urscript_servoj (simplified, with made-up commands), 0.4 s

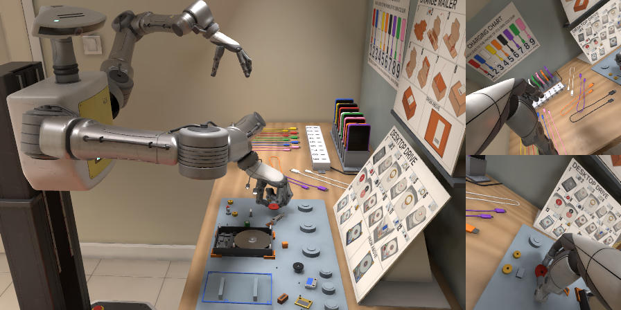R joints 84 33 -81 98 -132 85 -81, 611 5 32, 5 -1 -100, 98 -21 5, 13, tips 16 29 122, 18 70 124, 7 47 73, -11 44 65. L joints 62 119 -36 137 100 -65 48, 452 419 335, 0 0 -100, -100 0 0, 104, tips 9 10 133, 25 -112 135, 6 -113 135, -11 -113 131. Torso joints 643. Base. Camera 605 -1133 662, -9 92 -38, 100 9 -2
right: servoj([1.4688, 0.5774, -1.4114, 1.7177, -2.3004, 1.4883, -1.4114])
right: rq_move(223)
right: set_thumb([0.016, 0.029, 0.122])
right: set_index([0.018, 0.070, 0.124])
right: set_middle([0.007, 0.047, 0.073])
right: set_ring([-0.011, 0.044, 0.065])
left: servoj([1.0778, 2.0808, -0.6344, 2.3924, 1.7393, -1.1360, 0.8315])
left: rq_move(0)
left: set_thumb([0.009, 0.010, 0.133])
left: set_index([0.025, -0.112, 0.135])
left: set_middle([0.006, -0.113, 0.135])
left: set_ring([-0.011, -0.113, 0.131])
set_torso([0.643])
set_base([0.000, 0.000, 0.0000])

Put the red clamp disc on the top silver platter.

right: servoj([1.4608, 0.7931, -1.4150, 1.9283, -2.2753, 1.4763, -1.4062])
right: rq_move(255)
right: set_thumb([0.017, 0.040, 0.119])
right: set_index([0.020, 0.059, 0.119])
right: set_middle([0.007, 0.047, 0.069])
right: set_ring([-0.011, 0.046, 0.061])
left: servoj([1.0775, 2.0805, -0.6348, 2.3921, 1.7385, -1.1359, 0.8312])
set_base([0.000, 0.000, -0.0002])
